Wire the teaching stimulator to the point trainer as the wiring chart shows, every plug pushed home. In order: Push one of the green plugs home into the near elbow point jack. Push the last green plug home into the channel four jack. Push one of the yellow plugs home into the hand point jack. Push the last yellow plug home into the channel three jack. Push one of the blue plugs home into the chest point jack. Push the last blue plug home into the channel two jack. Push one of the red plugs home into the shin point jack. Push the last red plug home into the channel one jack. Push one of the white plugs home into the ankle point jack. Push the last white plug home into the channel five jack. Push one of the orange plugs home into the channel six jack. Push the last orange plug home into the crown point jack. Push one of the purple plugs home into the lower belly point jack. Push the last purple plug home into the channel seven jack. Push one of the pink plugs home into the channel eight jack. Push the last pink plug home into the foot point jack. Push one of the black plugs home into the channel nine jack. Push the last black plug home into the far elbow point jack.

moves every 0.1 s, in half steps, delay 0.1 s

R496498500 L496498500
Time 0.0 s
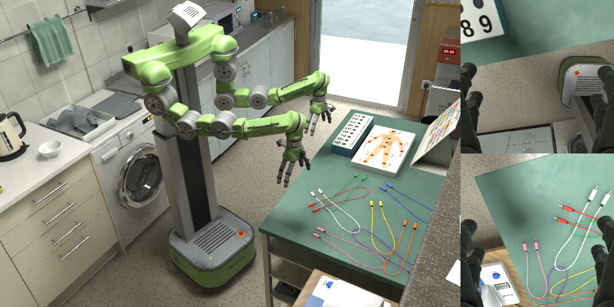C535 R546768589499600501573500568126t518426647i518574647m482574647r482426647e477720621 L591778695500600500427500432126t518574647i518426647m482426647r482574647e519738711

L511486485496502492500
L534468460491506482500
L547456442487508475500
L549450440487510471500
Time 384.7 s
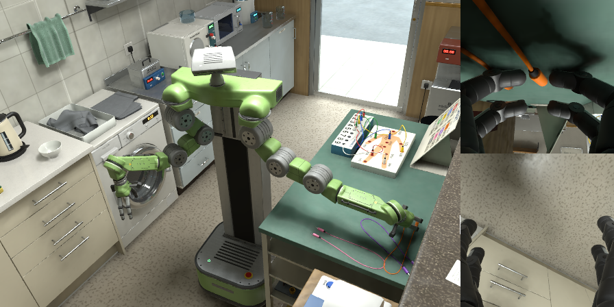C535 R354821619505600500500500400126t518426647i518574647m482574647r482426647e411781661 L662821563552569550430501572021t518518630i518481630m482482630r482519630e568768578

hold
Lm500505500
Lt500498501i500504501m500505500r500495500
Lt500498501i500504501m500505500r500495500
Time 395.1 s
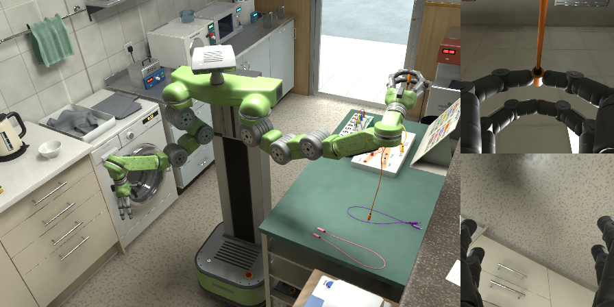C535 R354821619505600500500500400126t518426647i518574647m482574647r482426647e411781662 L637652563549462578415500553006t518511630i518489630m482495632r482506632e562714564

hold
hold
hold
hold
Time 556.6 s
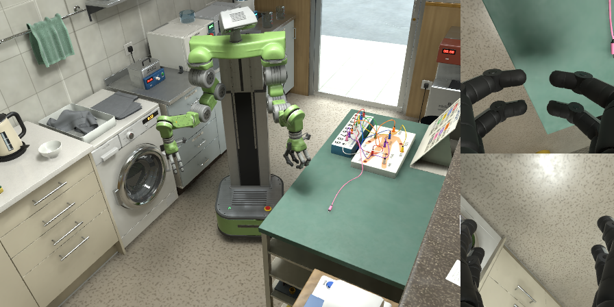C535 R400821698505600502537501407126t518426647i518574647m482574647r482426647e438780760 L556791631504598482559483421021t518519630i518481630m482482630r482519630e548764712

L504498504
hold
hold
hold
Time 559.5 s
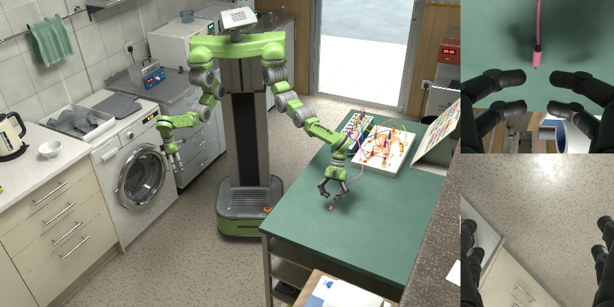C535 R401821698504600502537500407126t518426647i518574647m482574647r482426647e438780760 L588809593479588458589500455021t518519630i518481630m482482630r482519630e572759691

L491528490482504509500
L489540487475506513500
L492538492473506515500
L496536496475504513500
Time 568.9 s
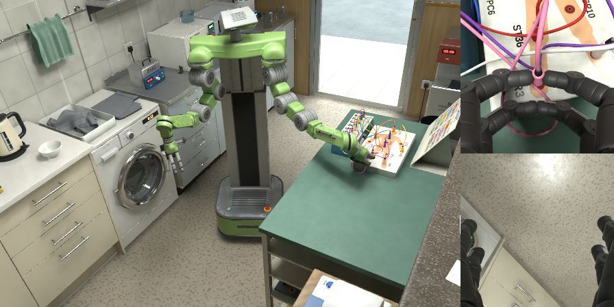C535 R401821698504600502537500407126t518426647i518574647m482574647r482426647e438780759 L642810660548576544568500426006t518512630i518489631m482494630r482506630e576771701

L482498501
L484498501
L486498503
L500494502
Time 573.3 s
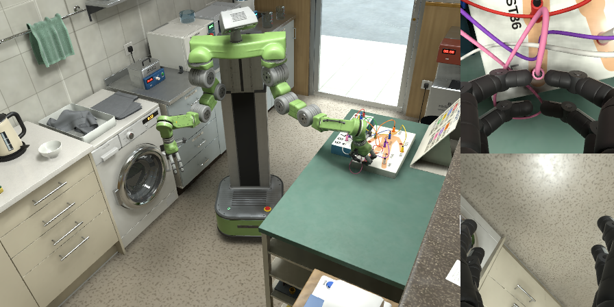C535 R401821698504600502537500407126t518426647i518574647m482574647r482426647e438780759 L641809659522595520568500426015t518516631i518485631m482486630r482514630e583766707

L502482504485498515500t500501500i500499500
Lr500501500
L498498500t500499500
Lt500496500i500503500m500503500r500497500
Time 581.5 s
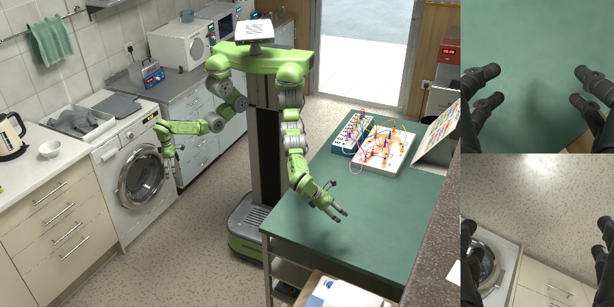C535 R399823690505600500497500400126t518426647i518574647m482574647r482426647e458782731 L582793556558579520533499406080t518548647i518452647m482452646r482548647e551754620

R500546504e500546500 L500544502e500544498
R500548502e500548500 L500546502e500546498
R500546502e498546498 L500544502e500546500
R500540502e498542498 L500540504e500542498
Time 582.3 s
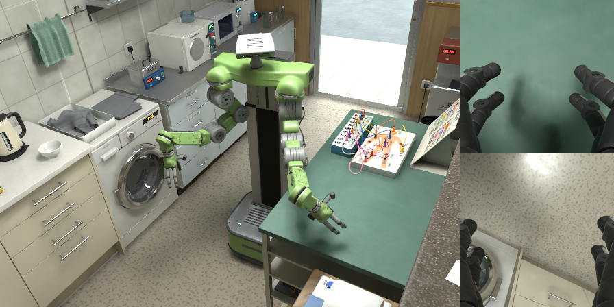C535 R399837690504600500497500400126t518426647i518574647m482574647r482426647e458797731 L582808556558579520533500406080t518548647i518452647m482452646r482548647e551769620

L500498504
hold
L500498502498498500500t500499500i500501500m500502500r500499500
L510494497484482493500t500493496i500507496m500508495r500493496
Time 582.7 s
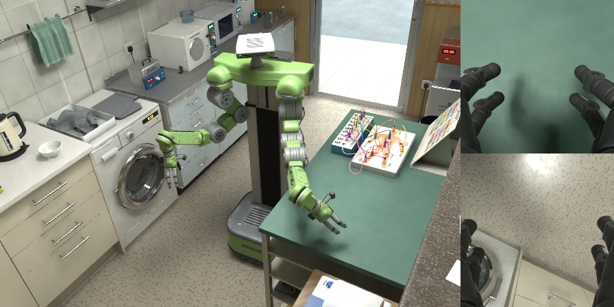C535 R399838690505600500497500400126t518426647i518574647m482574647r482426647e458797731 L582808556558579520534499406080t518548647i518452647m482453646r482548647e551769620

L522486491467462486500t500489491i500511490m500512489r500489490
L531484490457452484500t500489488i500513486m500513485r500488486
L536484492455452484500t500488488i500512488m500511489r500489488
L546484494455452484500t500491492i500504493m500503494r500496493
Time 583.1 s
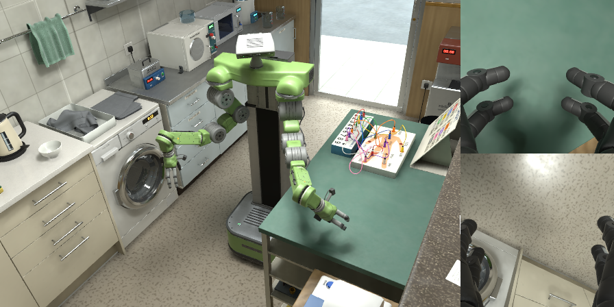C535 R399838690505600500497500400126t518426647i518574647m482574647r482426647e458797731 L589805554561578517560469427050t518534634i518468634m482469632r482533634e553769620

L552484499453450484500i500503497m500503498r500496497
L558484503453452484500t500498500i500499500m500502499r500501500
L564482505453452486500t500501506i500509497m500511497r500491497
L570484507453452486500t500506503i500502499m500501500r500498499
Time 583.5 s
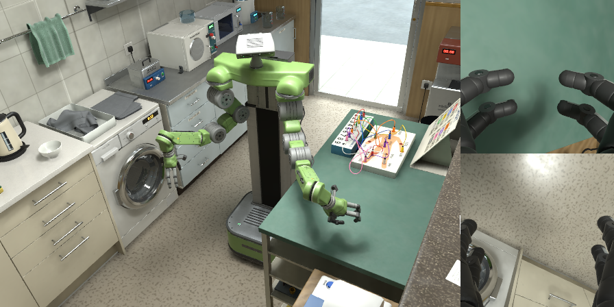C535 R399838690505600500497500400126t518426647i518574647m482574647r482426647e458797731 L602801553564576513575442470042t518529633i518471631m482473630r482529631e558770621

L574484512453454486500t500500498i500501500m500499501
L579484514451454488500t500500497i500499501m500497502r500501501
L581484518450454490500t500494496i500509497m500508497r500491497
L585484520450454490500t500498499i500499500m500499500r500500501
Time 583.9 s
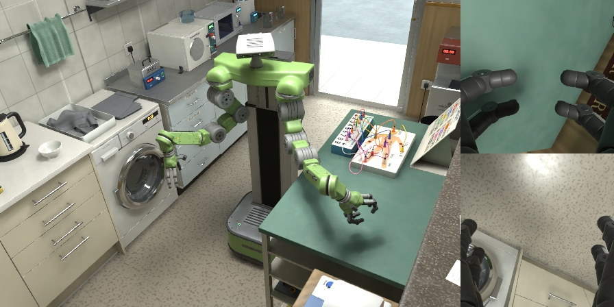C535 R399838690505600500497500400126t518426647i518574647m482574647r482426647e458797731 L619798555567574509571433521039t518529631i518474630m482474630r482526630e566773623

R500500502 L589484524448454489500i500498501r500502501
L591486527448454489500
L591488529448454489500
L592488533448456491500
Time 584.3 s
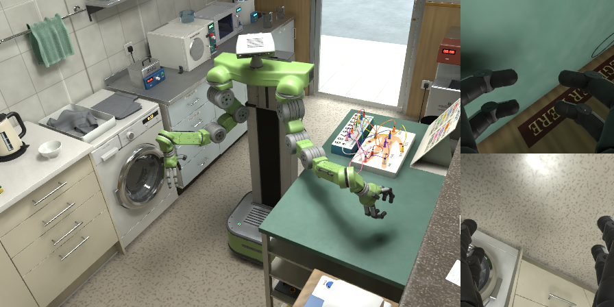C535 R399838690505600500497500400126t518426647i518574647m482574647r482426647e458797731 L640796560570572505550447568039t518528631i518473631m482472630r482527631e574776627

L592490535448456491500
L594490535448456491500
L594494537448458493500
L594494539446458493500
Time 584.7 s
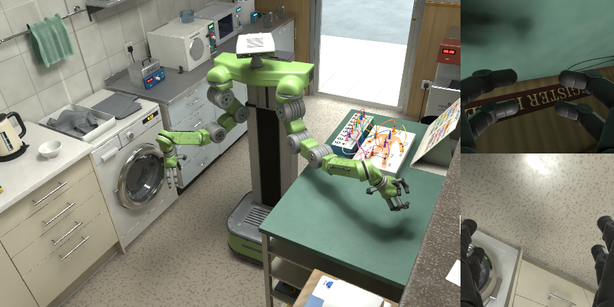C535 R399838690505600500497500400126t518426647i518574647m482574647r482426647e458797731 L661794567572569501520479596039t518528631i518472631m482472630r482528631e584778632

L592496539444458495500
L592498541444458495500
L590500541446458495500
L588502540446460497500
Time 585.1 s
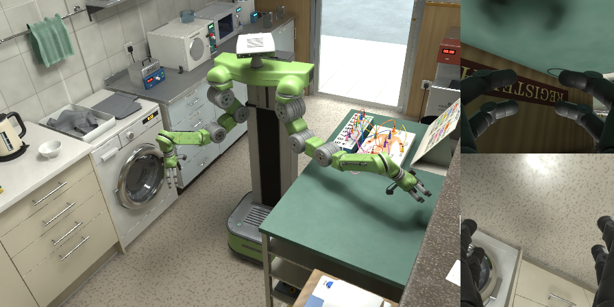C535 R399838690505600500497500400126t518426647i518574647m482574647r482426647e458797731 L682794575575566497487520597039t518528631i518472631m482472630r482528631e593779636

L586504540444460497500
L584506542442460499500
L580506540444462499500
L576508538444462499500
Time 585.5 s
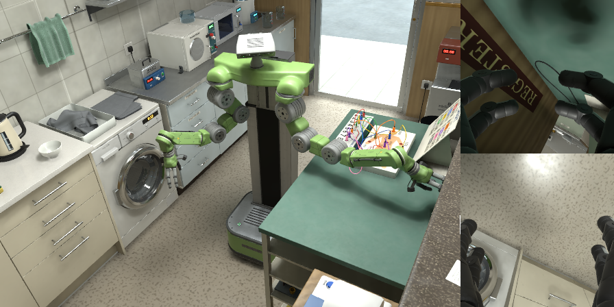C535 R399838690505600500497500400126t518426647i518574647m482574647r482426647e457797731 L701795584577564492460557571039t518528631i518472631m482472630r482528631e602780641

L574510538442462501500
L570512536442462501500
L568514533442462501500
L563514531442464503500
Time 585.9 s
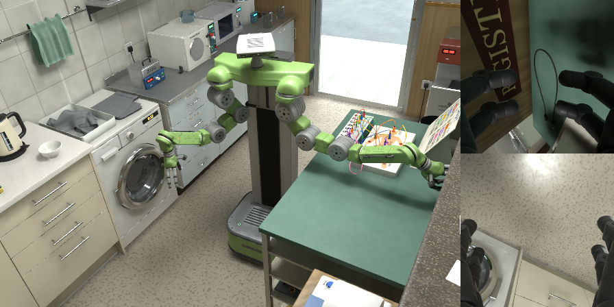C535 R399838690505600500497500400126t518426647i518574647m482574647r482426647e457797731 L719799592579560488442579519039t518528631i518472631m482472630r482528631e610779645

L559514529442464503500
L553514527442464503500
L549516526440466505500
L543518522440466507500
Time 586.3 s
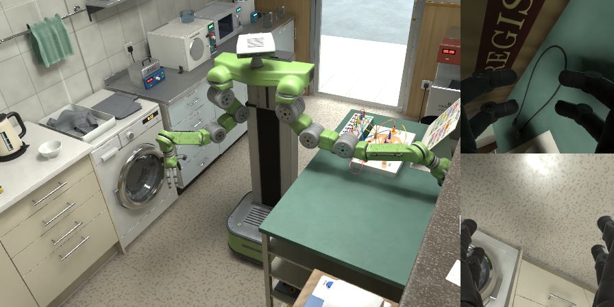C535 R399838690505600500497500400126t518426647i518574647m482574647r482426647e457797731 L730802597580557484440576473039t518528631i518472631m482472630r482528631e616778649

L537518520440466507500
L533516518440466507500
L527516513440468507500
L519516511441468509500
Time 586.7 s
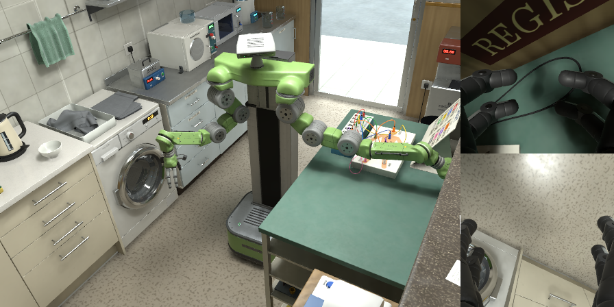C535 R399838690505600500497500400126t518426647i518574647m482574647r482426647e457797731 L738806600582554479450549429039t518528631i518472631m482472630r482528631e620777652

L514516509439468509500
L506516508439468509500
L500516506441470511500e496526510
L498508504460480508500
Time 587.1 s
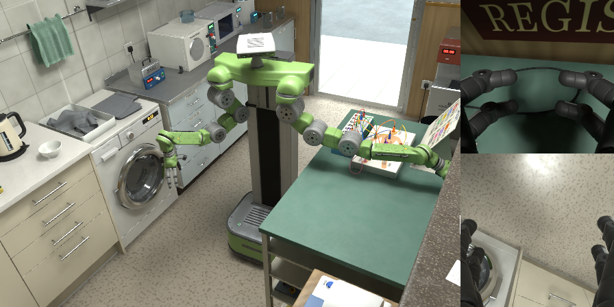C535 R399838690505600500497500400126t518426647i518574647m482574647r482426647e457797731 L740810601583551476468506405039t518528631i518472631m482472630r482528631e621781654

hold
L498498502
L498500502500500500500
hold
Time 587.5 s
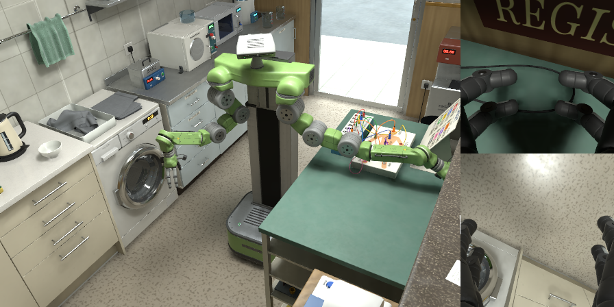C535 R399838690505600500497500400126t518426647i518574647m482574647r482426647e457797731 L740810602583550475471500404039t518528631i518472631m482472630r482528631e620782654

Lt500497500i500502500m500502500r500498500
L506502502500500498500t500498499i500502499r500498499
L516510505t500496498i500505498m500505498r500495498
L522514505498502496500t500498500i500502500m500503500r500497500
L520516505498504496500t500499500i500503500m500502500r500498500
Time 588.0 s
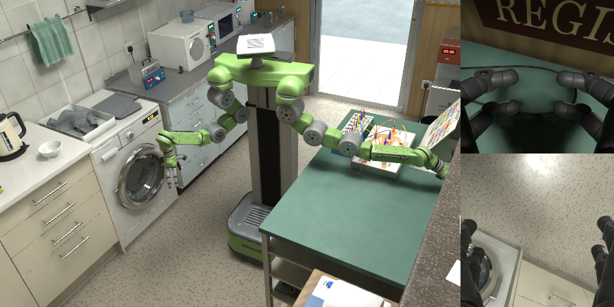C535 R399838690505600500497500400126t518426647i518574647m482574647r482426647e457797731 L743812602584549474471500404032t518524630i518476630m482476629r482524629e623779654

L516518507498504496500t500501501i500500501m500500501r500500501
L514518505498502496500i500501500m500501500r500499500
L510522504498502496500t500499500i500499500m500500501r500500501
L506522502498502496500t500499500
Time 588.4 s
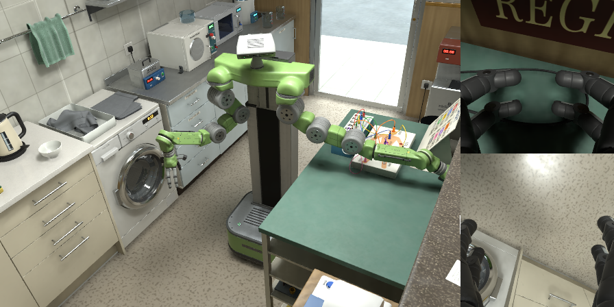C535 R399838690505600500497500400126t518426647i518574647m482574647r482426647e457797731 L747816602584546472469500405032t518525631i518477630m482476630r482523630e626777654

L492516496500502500500
L479504485502502502500
L469500478502502504500
L467498476502502506500
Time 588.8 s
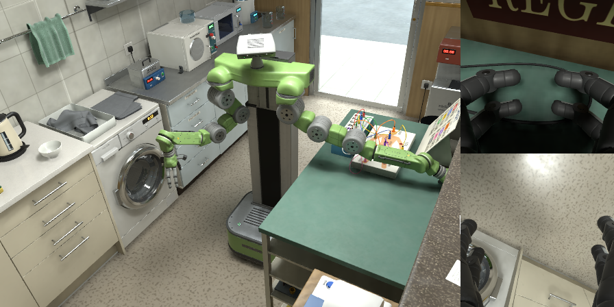C535 R399838690505600500497500400126t518426647i518574647m482574647r482426647e457797731 L743820599583547471467500406032t518524630i518476630m482476631r482524631e623780653

L467498476502502506500
L465498474502504506500
L463498474502504506500
L459500474502502506500
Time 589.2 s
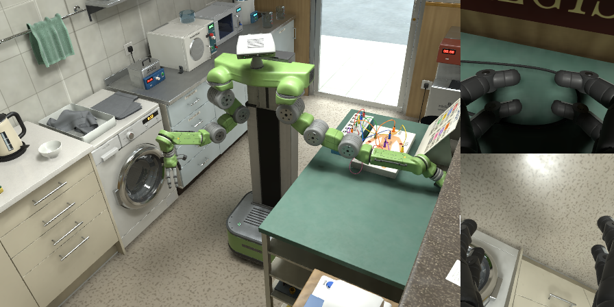C535 R399838690505600500497500400126t518426647i518574647m482574647r482426647e457797731 L736820593580552470465500406032t518524630i518476630m482476631r482524631e619783652

L455498472504502506500
L453500472504504508500
L449500469503504510500
L449500471503504510500
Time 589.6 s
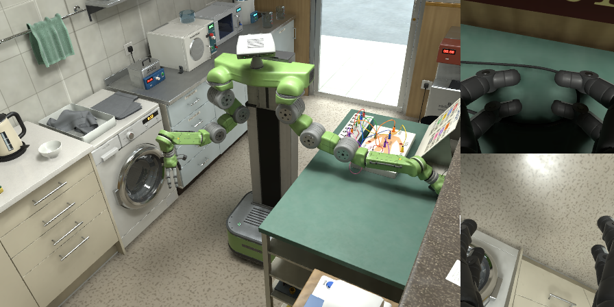C535 R399838690505600500497500400126t518426647i518574647m482574647r482426647e457797731 L727820588577556470463500407032t518524630i518476630m482476631r482524631e614786649

L463500480
hold
Lm500500499
hold
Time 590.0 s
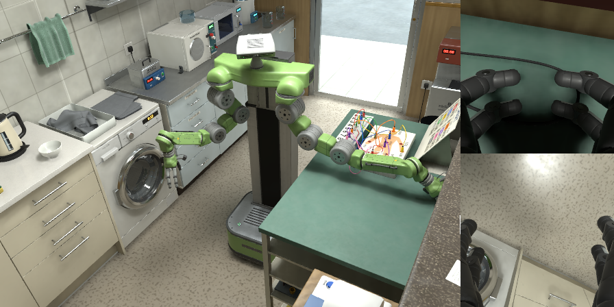C535 R399838690505600500497500400126t518426647i518574647m482574647r482426647e457797731 L721820584575559469462500408032t518524630i518476630m482476631r482524631e611787648

L498498502
L482498493502502504500
L459500482502504508500
L441500477503504510500r500501499
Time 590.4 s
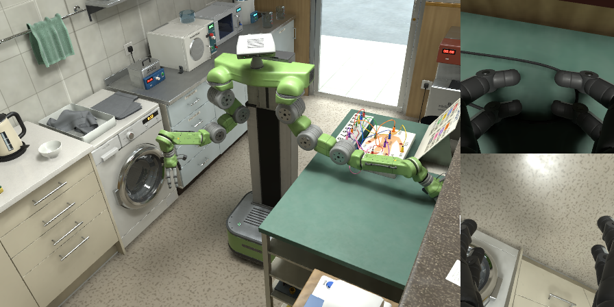C535 R399838690505600500497500400126t518426647i518574647m482574647r482426647e457797731 L716820582572562469460500408032t518524630i518476630m482476630r482523631e610788648

L431500475505504510500
L425500474505504512500r500502500
L423500478505506512500
L419500482507506514500m500500501r500500501
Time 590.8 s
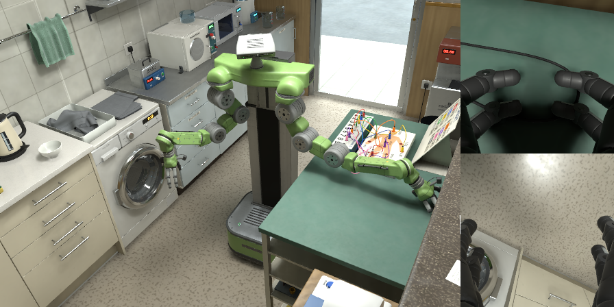C535 R399838690505600500497501400126t518426647i518574647m482574647r482426647e457797731 L698821576565570469457500410032t518524631i518476630m482476630r482524630e602791647

L417502486507506514500
L417502488505506514500
L416502492505504514500
L416502498507504514500
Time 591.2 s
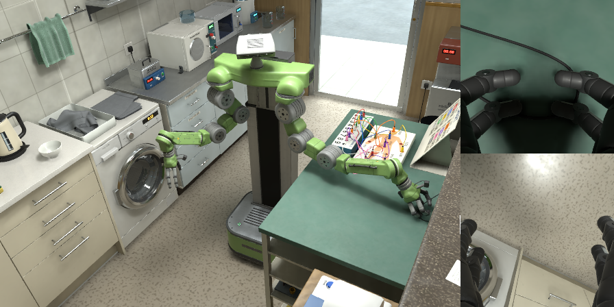C535 R399838690505600500497501400126t518426647i518574647m482574647r482426647e457797731 L679821574556577470453500412032t518524631i518476630m482476631r482524631e594793647

L416504502507506514500
L416504506507506512500
L416504508507504512500e467512510
L415504512507504514500e469512510
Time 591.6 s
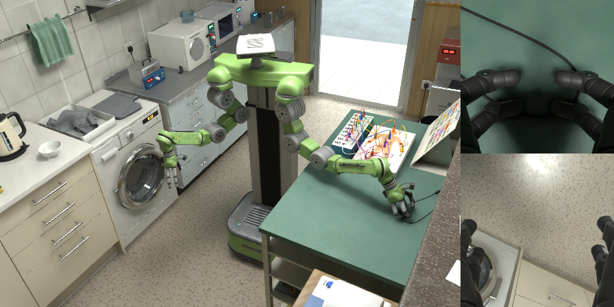C535 R399838690505600500497500400126t518426647i518574647m482574647r482426647e457797731 L662822575549582472450500413032t518524631i518476630m482476630r482523630e586796650

L415504514507506514500r500501500
L417504518507506512500
L419504520507504512500
L419504524507504512500
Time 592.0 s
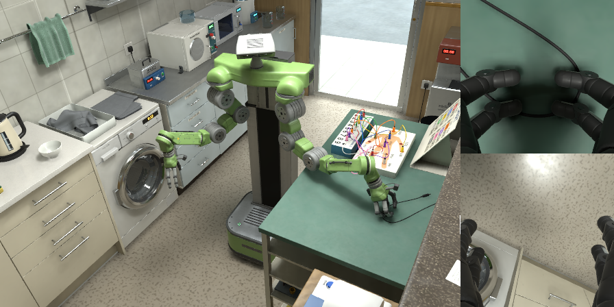C535 R399838690505600500497501400126t518426647i518574647m482574647r482426647e457797731 L641822579540588474446500416032t518524631i518476630m482476630r482524630e579797654

L419504526507504512500
L419506526507504512500
L422506528507504512500
L449504521506502508500m500499501r500501501
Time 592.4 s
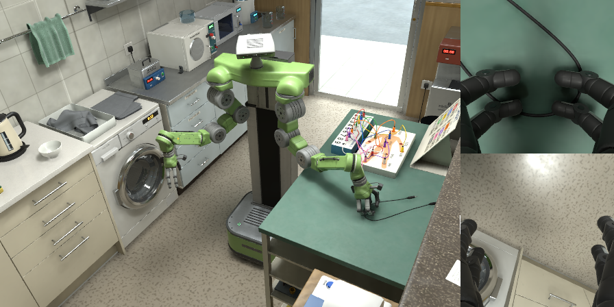C535 R399838690505600500497501400126t518426647i518574647m482574647r482426647e457797731 L626823584533592477444500417032t518524631i518476630m482477630r482524630e572798660

L480504509504502504500
hold
hold
L508486502504508498500t500498500i500501500m500501501r500499501
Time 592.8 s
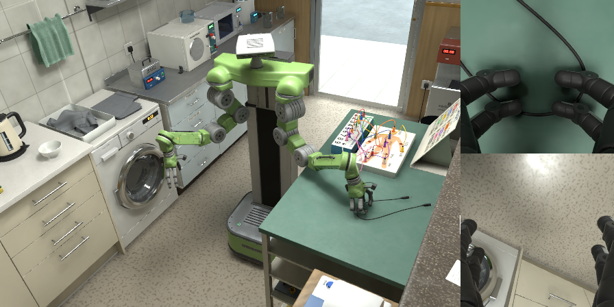C535 R399838690505600500497500400126t518426647i518574647m482574647r482426647e457797731 L623823585531592478443500418032t518524631i518476630m482476630r482524630e571797660

L514470505508518494500t500495500i500505500m500504500r500496500
L518466505510524493500m500505500r500495500
L520472505512530491500t500501500i500500501m500501499r500499499
L522476507514532491500t500499499i500502499m500504498r500496498e515496487
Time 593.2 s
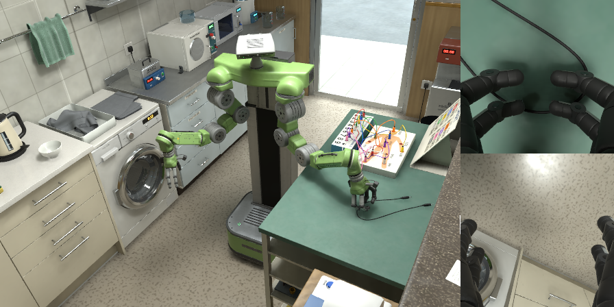C535 R399838690505600500497500400126t518426647i518574647m482574647r482426647e457797731 L627817586533592480429510430024t518520630i518479630m482480631r482520631e573794658

L526478507514532491500t500501500i500502500m500501500r500499500e515496487
L528480505514532491500m500502500r500498500e517492489
Re500498500 L530480505514532491500t500498499i500506498m500505499r500495499e517494487
L532480506514532491500t500499500i500501500m500501500r500499500
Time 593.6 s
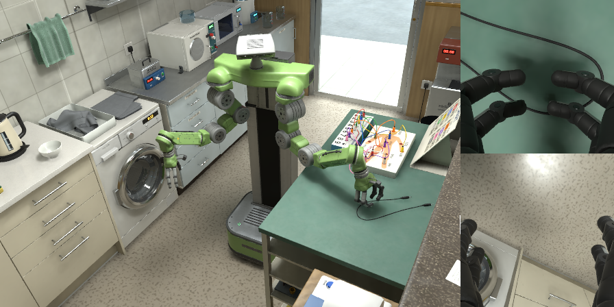C535 R399838690505600500497500400126t518426647i518574647m482574647r482426647e457797731 L633813587534592482415522452022t518520630i518482630m482482630r482518630e576793655

L534482506514530493500i500499501m500499501r500501501
L536482506514530493500t500500501
L536482506514532491500
L538484506516532491500
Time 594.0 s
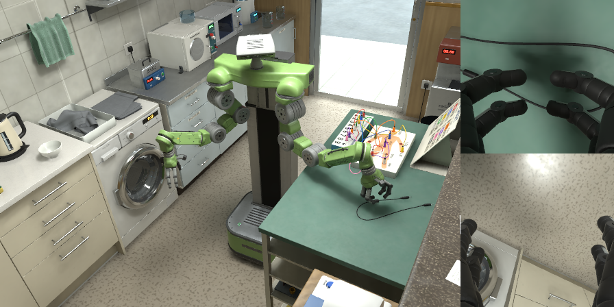C535 R399838690505600500497500400126t518426647i518574647m482574647r482426647e457797731 L641809588536592485408532477022t518519631i518481631m482482631r482519631e581791652

L540486504516532493500
L542484504514532493500
L542486504514532491500
L540488504514532491500
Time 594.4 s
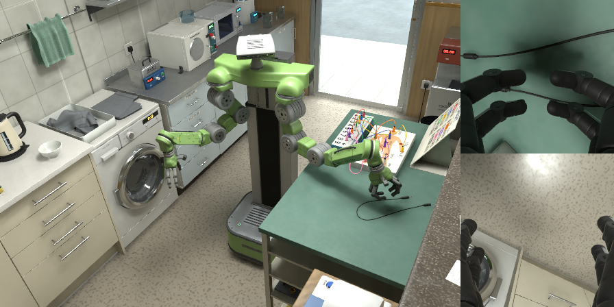C535 R399838690505600500497500400126t518426647i518574647m482574647r482426647e457797731 L650807588538592487408538504022t518519631i518481631m482481631r482519631e586789649

L542488504516530493500
L542488504516530493500
L542490502516532493500
L542492502516532493500
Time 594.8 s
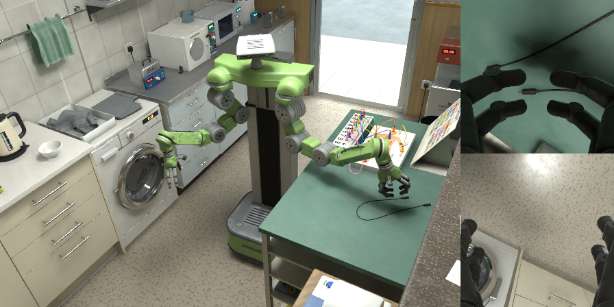C535 R399838690505600500497500400126t518426647i518574647m482574647r482426647e457797731 L660805588539591490414541531022t518519631i518481631m482481631r482519631e592786646

L540492502516532493500
L540492502516532493500
L540494502516530493500
L538496500516530495500
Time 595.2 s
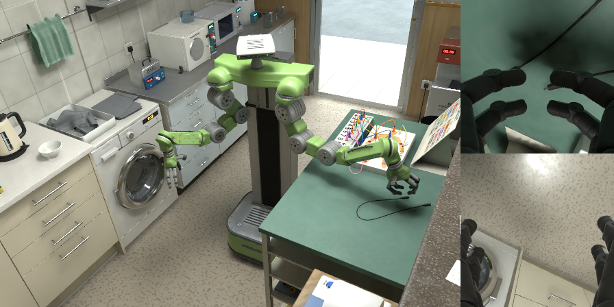C535 R399838690505600500497500400126t518426647i518574647m482574647r482426647e457797731 L669804588541591492427539556022t518519631i518481631m482481631r482519631e597784643

L536496502516532495500
L536496502516532495500
L534498500516532495500
L532500500516532493500
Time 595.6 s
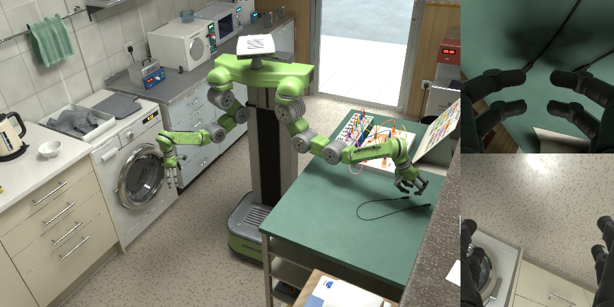C535 R399838690505600500497500400126t518426647i518574647m482574647r482426647e457797731 L677804587542590494444532577022t518519631i518481631m482481631r482519631e602781641

L530502499518530493500
L526504499518530495500
L524504499518532497500
L522504497518532495500
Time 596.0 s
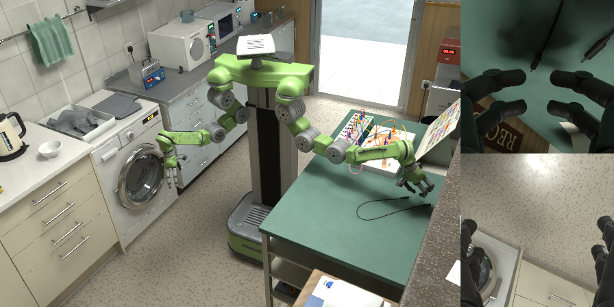C535 R399838690505600500497500400126t518426647i518574647m482574647r482426647e457797731 L684805587544590496465521592022t518519631i518481631m482481631r482519631e606779639

L520506497516530495500
L516508497518530497500
L512510497518530497500
L510512497516530495500
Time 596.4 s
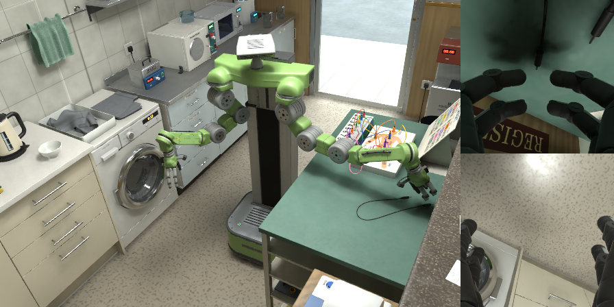C535 R399838690505600500497500400126t518426647i518574647m482574647r482426647e457797731 L688807586546589498488508599022t518519631i518481631m482481631r482519631e607778638

L506516498516526497500
L502510500510516499500
L500502502
hold
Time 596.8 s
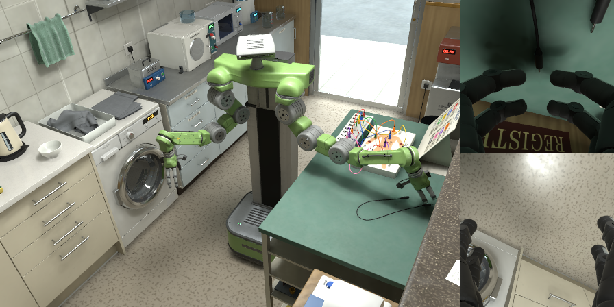C535 R399838690505600500497500400126t518426647i518574647m482574647r482426647e457797731 L689810585547588499502500600022t518519631i518481631m482481631r482519631e607779637

hold
L512516503501496486500
L524534505501492474500
L524542505499492470500
